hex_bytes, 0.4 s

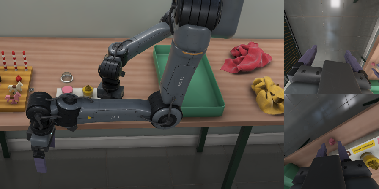R -53 1088 1176, 0 100 0, -97 0 25, 39. L -234 972 824, 0 100 0, 8 0 100, 94. Base. Camera 1132, 5 64 76, 100 -7 0

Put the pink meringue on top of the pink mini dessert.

80380E92580080080095A800800800800800800000800800800
